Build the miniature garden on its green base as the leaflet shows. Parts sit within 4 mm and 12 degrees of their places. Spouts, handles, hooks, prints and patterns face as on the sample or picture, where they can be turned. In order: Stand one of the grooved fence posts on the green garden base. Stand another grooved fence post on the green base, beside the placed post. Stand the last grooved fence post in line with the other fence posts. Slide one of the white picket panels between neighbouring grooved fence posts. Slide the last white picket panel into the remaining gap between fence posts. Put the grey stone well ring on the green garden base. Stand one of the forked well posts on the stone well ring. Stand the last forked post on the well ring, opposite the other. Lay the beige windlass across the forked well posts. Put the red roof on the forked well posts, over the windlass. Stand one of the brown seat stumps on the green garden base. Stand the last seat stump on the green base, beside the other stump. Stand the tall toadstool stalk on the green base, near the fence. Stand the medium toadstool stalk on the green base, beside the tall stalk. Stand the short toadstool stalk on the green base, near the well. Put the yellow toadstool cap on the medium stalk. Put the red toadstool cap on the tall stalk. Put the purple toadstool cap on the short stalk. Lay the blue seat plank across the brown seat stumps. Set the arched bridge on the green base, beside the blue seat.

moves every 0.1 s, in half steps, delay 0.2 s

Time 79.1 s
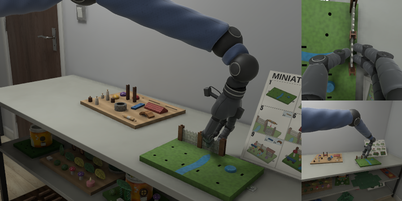C517 R554601483480594527569494572005t500485677i515513678m485513678e455485484

Ri500504500
hold
hold
hold
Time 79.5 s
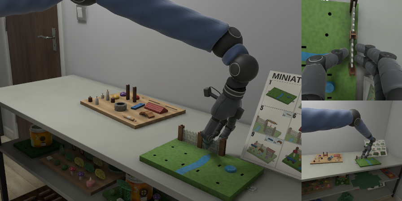C517 R554601483480594527569494572015t500480677i515518678m485518678e455485484

hold
hold
hold
R492480502t500498500i500502500m500502500
